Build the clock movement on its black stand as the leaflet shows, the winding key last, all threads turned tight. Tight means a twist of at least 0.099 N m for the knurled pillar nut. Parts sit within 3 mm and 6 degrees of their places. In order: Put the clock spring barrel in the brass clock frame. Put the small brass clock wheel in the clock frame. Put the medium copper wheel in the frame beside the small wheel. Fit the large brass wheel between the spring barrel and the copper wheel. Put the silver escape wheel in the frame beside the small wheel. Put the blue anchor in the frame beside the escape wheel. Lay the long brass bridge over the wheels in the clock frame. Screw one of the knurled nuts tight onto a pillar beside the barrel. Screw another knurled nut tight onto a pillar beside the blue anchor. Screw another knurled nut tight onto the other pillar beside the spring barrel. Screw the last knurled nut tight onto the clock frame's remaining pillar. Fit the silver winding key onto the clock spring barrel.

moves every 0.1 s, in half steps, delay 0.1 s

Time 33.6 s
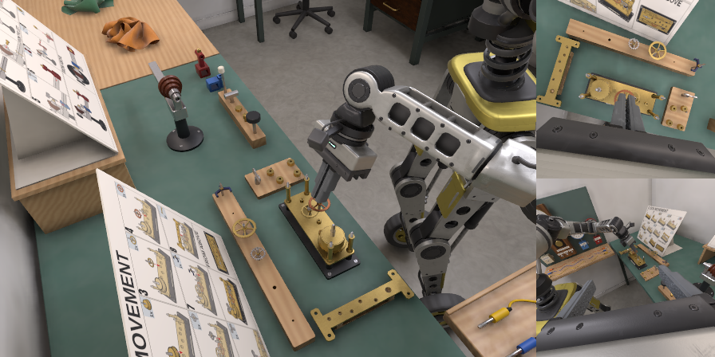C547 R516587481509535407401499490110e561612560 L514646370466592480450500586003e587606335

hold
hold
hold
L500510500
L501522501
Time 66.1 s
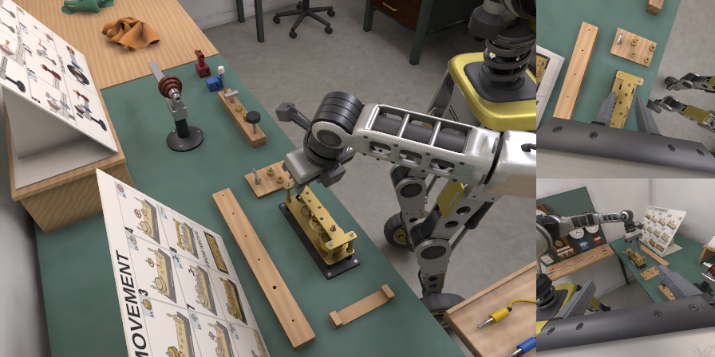C547 R516587481509535407401499490110e561612560 L507645383486595528580494560034e579594334

L457502581484448476500
L459504580481448479500
L466512567481448482500
L477524544480446483500
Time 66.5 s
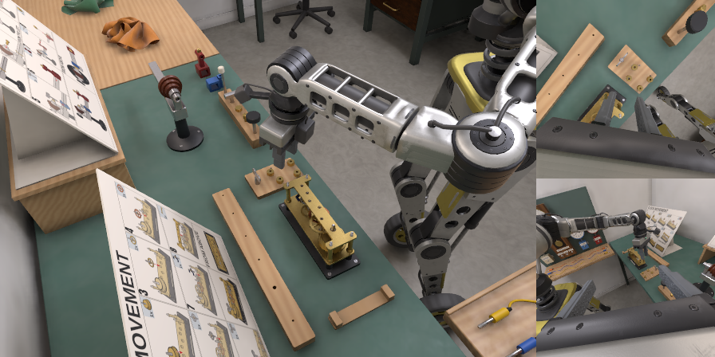C547 R516587481509535407401499490110e561612560 L498646399495599511550493586034e559598349

L488536521481454488500
L494544509487466493500
L501546501493480496500
L501538499
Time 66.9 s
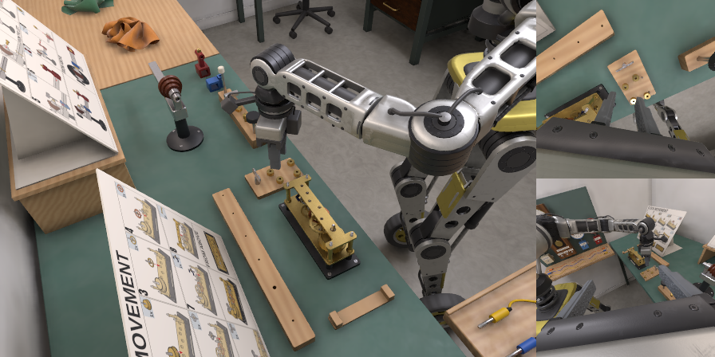C547 R516587481509535407401499490110e561612560 L497655402500600500525500597034e553601357

L500524500
hold
L500502500
hold
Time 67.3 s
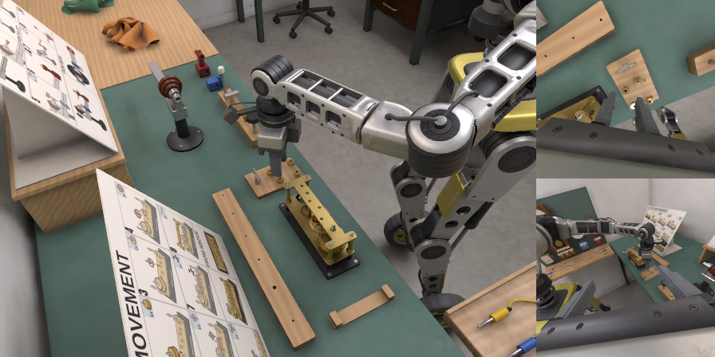C547 R516587481509535407401499490110e561612560 L497658402500600500525500597034e553603357

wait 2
L500514500500500500490
L500530500
L500536500
L500534500
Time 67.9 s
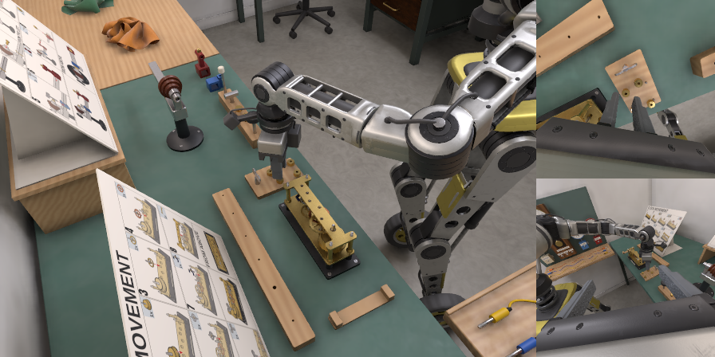C547 R516587481509535407401499490110e561612560 L497663402500600500525500597024e554605358

L500530500
L500522500
L500512500
hold
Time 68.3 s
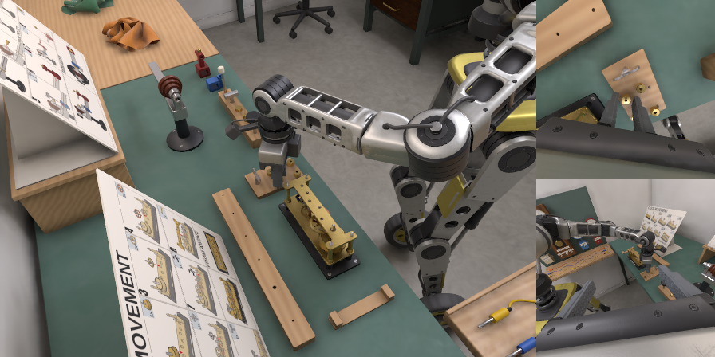C547 R516587481509535407401499490110e561612560 L497668402500600500525500597024e554606359

L500500500
hold
L500500500500500500476
hold
hold
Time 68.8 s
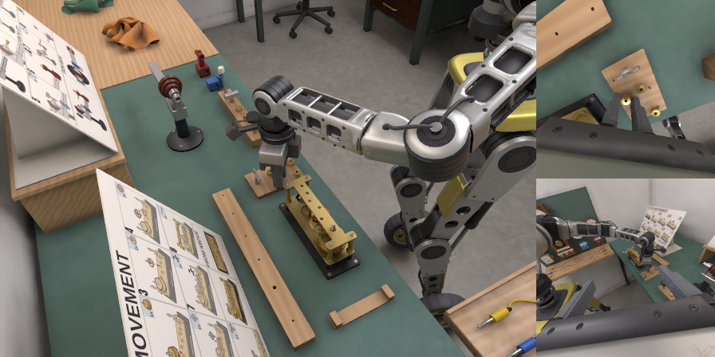C547 R516587481509535407401499490110e561612560 L497668402500600500525500597015e554606359

hold
L500496500
L500482500
L500462500500492500500
L500436500500454500500
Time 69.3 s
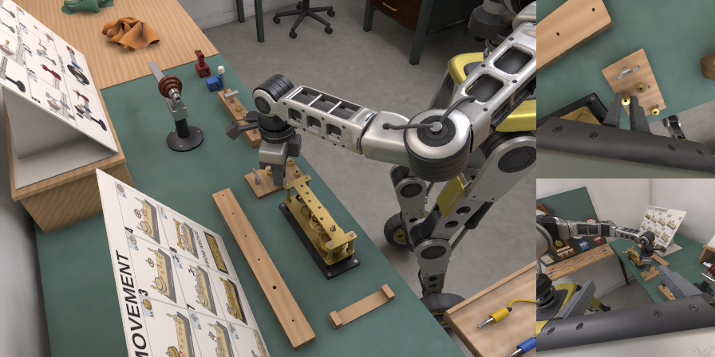C547 R516587481509535407401499490110e561612560 L497666402500600500525500597015e554606359

L501414499500416500500
L507404484500398500500
L512410464499394499500
L526444436499394499500
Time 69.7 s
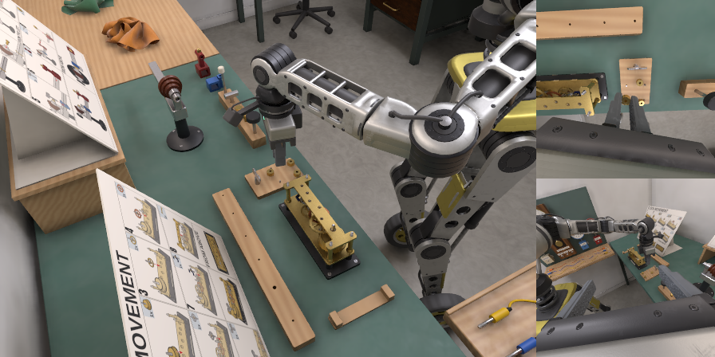C547 R516587481509535407401499490110e561612560 L498647400499600500463500593015e555600354

L536478409500394500500
L542496396500394500500
L544500395499394499500
L542502396499394499500
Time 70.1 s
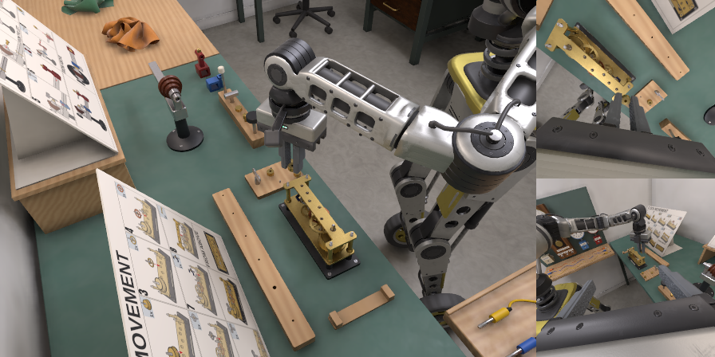C547 R516587481509535407401499490110e561612560 L504641383499600500412499547015e564599344

L541500398500394500500
L538500400500394500500
L536502409500398500500
L527506432500422500500
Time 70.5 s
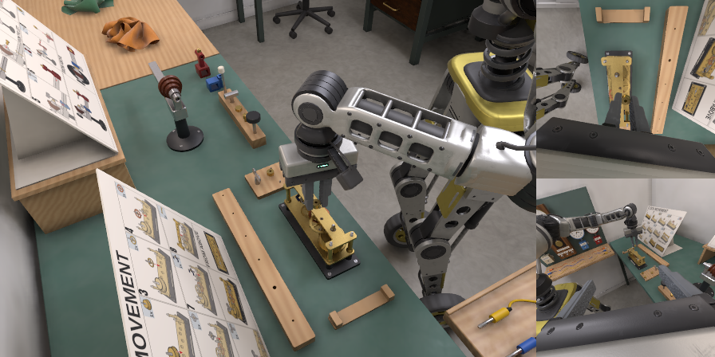C547 R516587481509535407401499490110e561612560 L514642358500600500408500460015e583594332

L518512456500448500500
L510520479499474499500
L503522491
L500516500500500500500
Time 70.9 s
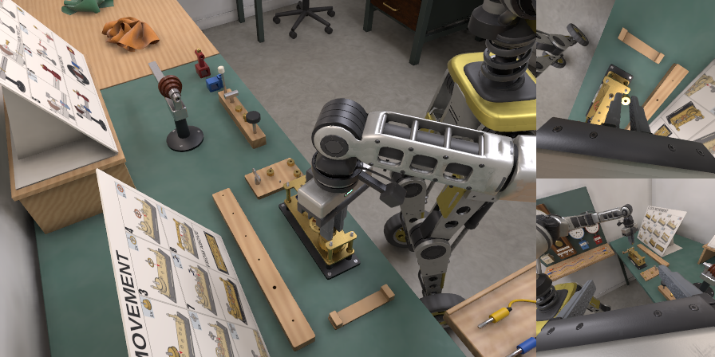C547 R516587481509535407401499490110e561612560 L518645350500600500427500432015e587593331

hold
hold
hold
hold
L500506500
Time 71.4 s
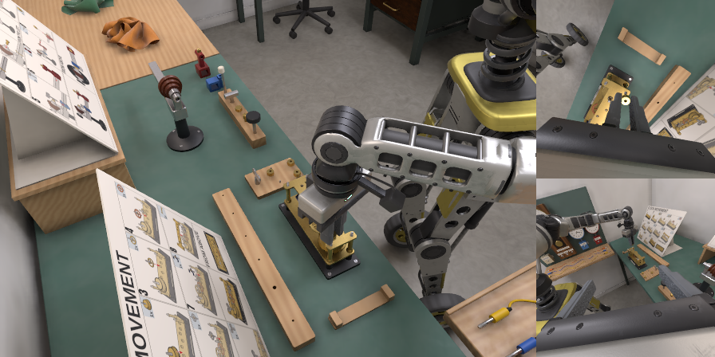C547 R516587481509535407401499490110e561612560 L518646350500600500426500432015e587593331

L500514500
L500518500
L501514501
L501512501
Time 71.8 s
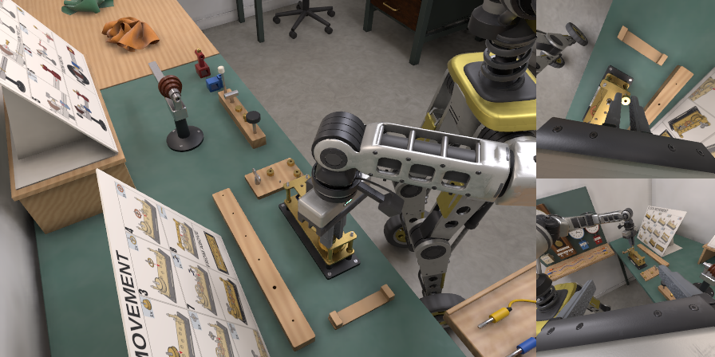C547 R516587481509535407401499490110e561612560 L518649350500600500426500432015e587594331

L500510500500506500500
L500508500500544500500
L500502500500586500500
L500502500500606500500
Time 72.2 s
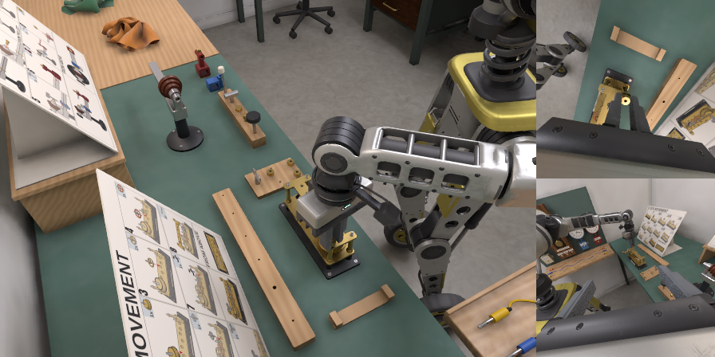C547 R516587481509535407401499490110e561612560 L518650350500600500413500450015e587594331

L500502500500610500500
L500502500500610500500
L500502500501610499500
L500502500501610499500
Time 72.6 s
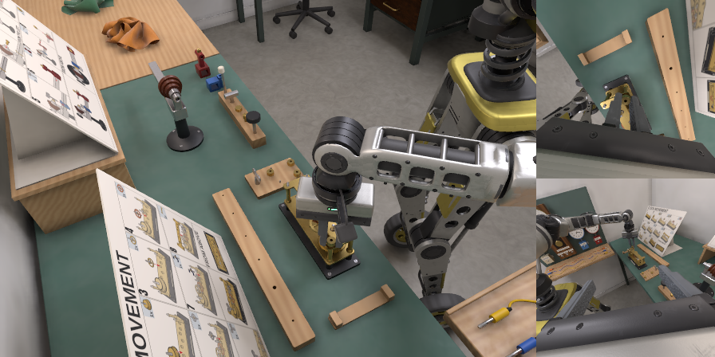C547 R516587481509535407401499490110e561612560 L518650350500600500408500540015e587594331

L500502500500610500500
L500502500500608500500
L500502500500608500500e499492499
L500502500500610500500
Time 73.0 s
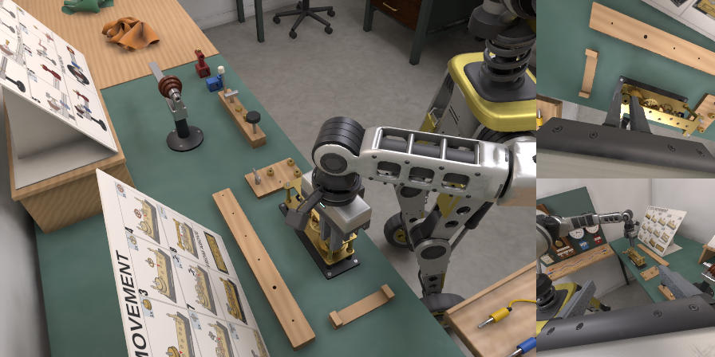C547 R516587481509535407401499490110e561612560 L518651350500600500466500594015e587593330

L500502500500610500500
L500502500500610500500
L500502500500610500500
L500502500500608500500
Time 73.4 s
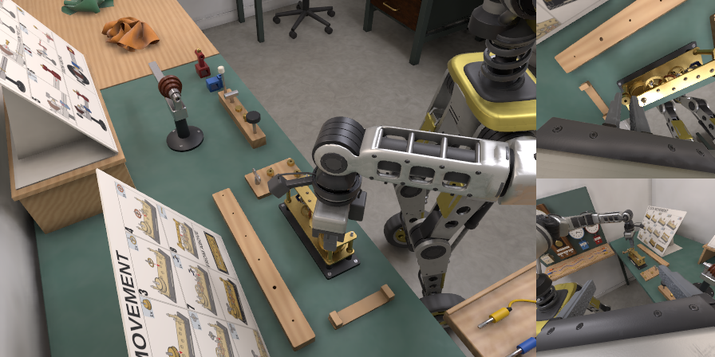C547 R516587481509535407401499490110e561612560 L518651350500600500546500589015e587592330

L500502500500608500500
L500502500500610500500
L500502500500610500500
L500502500500610500500
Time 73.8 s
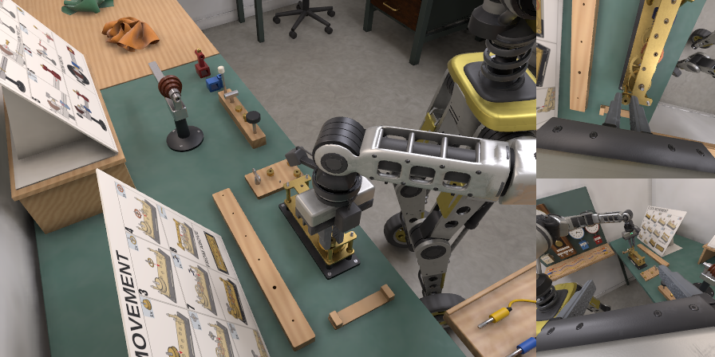C547 R516587481509535407401499490110e561612560 L518651350500600500593500536015e587592330

L500502500500610500500
L500502500500608500500
L500502500500608500500
L500502500500610500500
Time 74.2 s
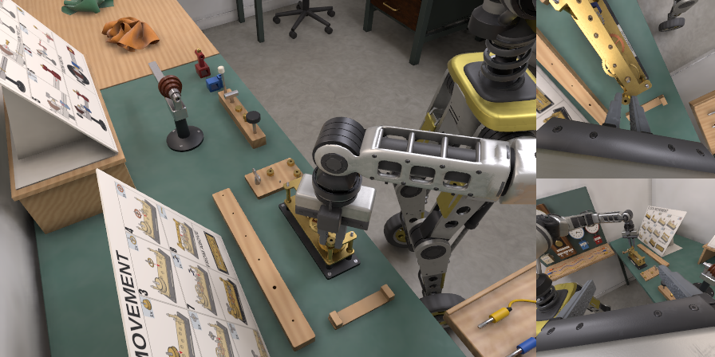C547 R516587481509535407401499490110e561612560 L518651350500600500585500448015e587592330

L500502500500610500500
L500502500500610500500
L500502500500602500500
L500502500500562500500
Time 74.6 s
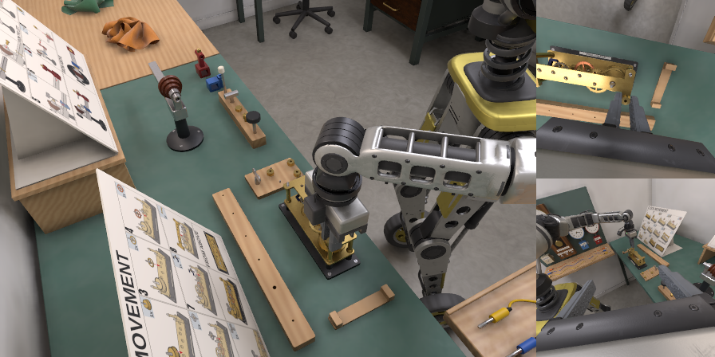C547 R516587481509535407401499490110e561612560 L518651350500600500521500402015e587591330

L500502500500522500500
hold
hold
L500502500499500499510
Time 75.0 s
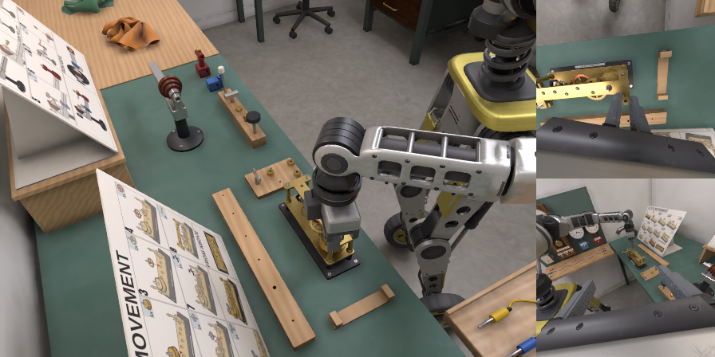C547 R516587481509535407401499490110e561612560 L518651350500600500511500401015e587591330

L500502500499500499506
L499500501500498500500
hold
L500498500500492500500e501494499
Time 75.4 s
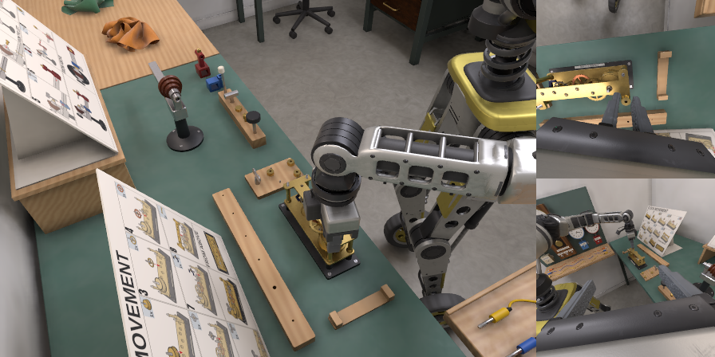C547 R516587481509535407401499490110e561612560 L518651350500600500512500401021e587591330

L500500500500456500500e499490499
L499500499500418500500
L500500500500400500500
L500500500500396500500
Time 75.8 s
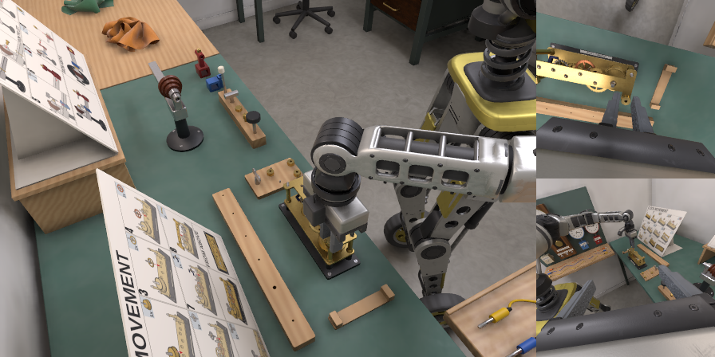C547 R516587481509535407401499490110e561612560 L518651350500600500559500419021e587590330

L500500500499396501500
L500500500499396501500
L500500500500396500500
L500500500500396500500
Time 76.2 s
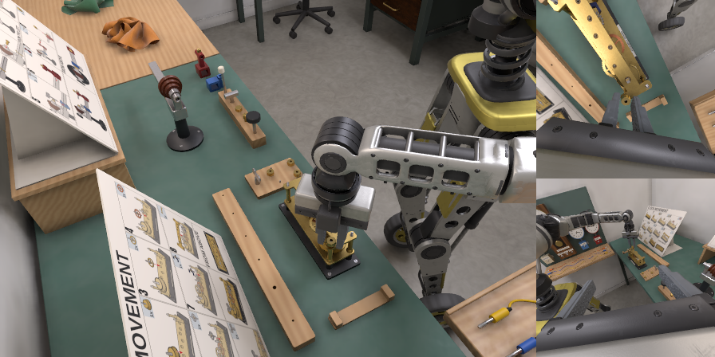C547 R516587481509535407401499490110e561612560 L518651350500600500599500484021e587591330

L500502500500394500500
L500500500500394500500
L500500500500396500500
L500500500500396500500
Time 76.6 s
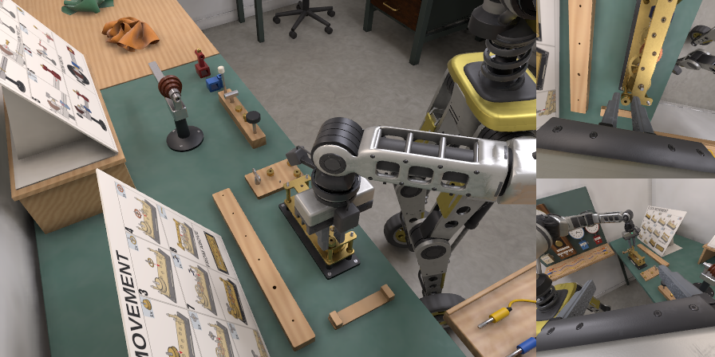C547 R516587481509535407401499490110e561612560 L518651350500600500581500559021e587592330

L500500500499396501500
L500500500499396501500
L501500499500396500500
L501502499500396500500
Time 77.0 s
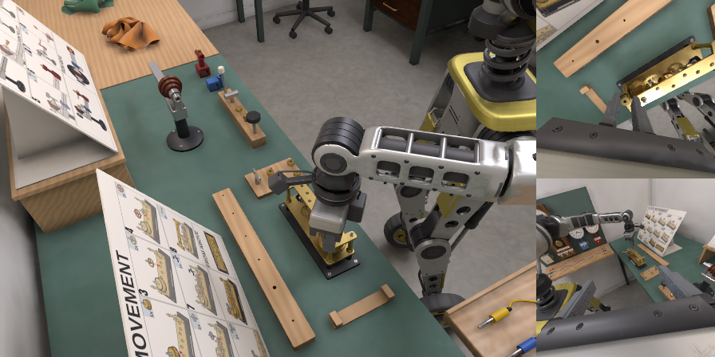C547 R516587481509535407401499490110e561612560 L518651350500600500515500599021e587593330

L500502500500396500500
L499500501500396500500
L500500500500396500500
L500500500500396500500
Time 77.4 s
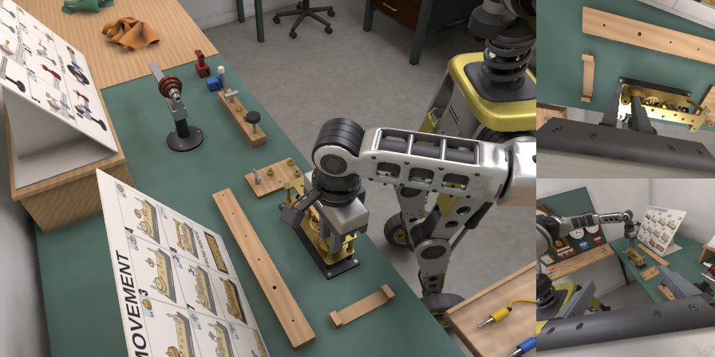C547 R516587481509535407401499490110e561612560 L518651350500600500441500581021e587593331

L500500500500396500500
L500500500500396500500
L500500500500394500500e501496499
L499500501500394500500
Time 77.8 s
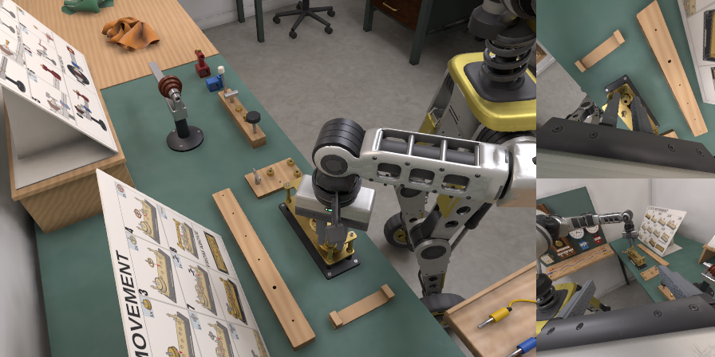C547 R516587481509535407401499490110e561612560 L518651350500600500401500515021e587594331

L499500501500396500500
L500500500499396499500
L500500500500396500500
L500500500500404500500
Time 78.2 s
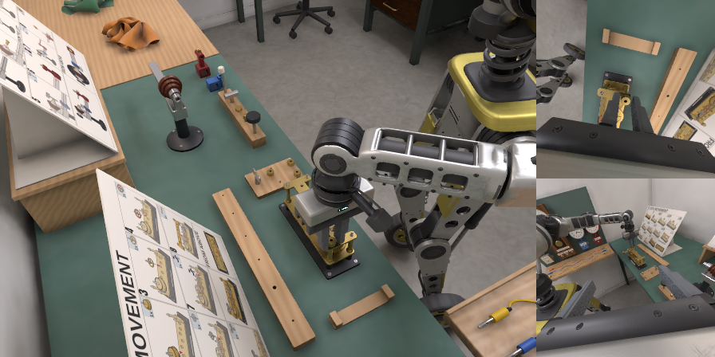C547 R516587481509535407401499490110e561612560 L517651350500600500414500449021e587594331

L501500499500440500500
L500500500500478500500
L500500500
hold
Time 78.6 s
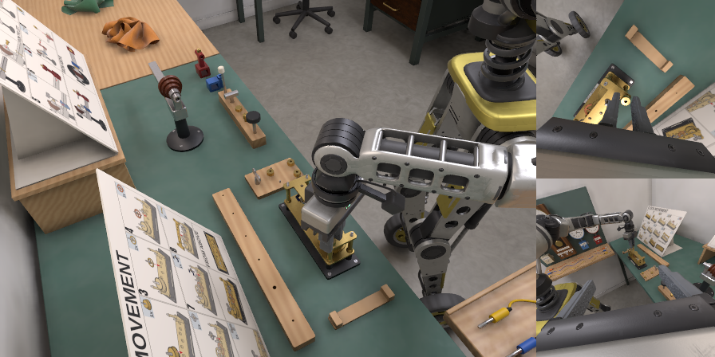C547 R516587481509535407401499490110e561612560 L518651350500600500438500421021e587595331

L500500500500500500479
hold
hold
hold
L500500500500508500500
